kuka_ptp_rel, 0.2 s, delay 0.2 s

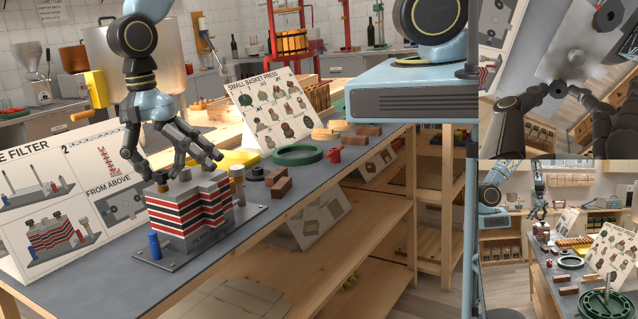R joints -20 38 27 110 -27 39 -137, 528 409 195, 0 -1 -100, -93 -36 0, 33, tips 0 -29 176, 30 125 157, 0 27 178, -30 124 157. Torso joints 659. Base. Camera -110 1036 472, 54 -79 -30, -84 -52 -13

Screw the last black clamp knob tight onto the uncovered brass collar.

PTP_REL {A1 -3.78, A2 -0.84, A3 -4.93, A4 0.00, A5 5.13, A6 -0.82, A7 17.58}
GRIP(14.6)
SET_thumb({thumb_x 0.0, thumb_y 11.4, thumb_z -4.3})
SET_index({index_x 0.0, index_y -2.0, index_z 2.0})
SET_middle({middle_x 0.0, middle_y -16.9, middle_z -8.4})
SET_ring({ring_x 0.0, ring_y -3.0, ring_z 2.0})
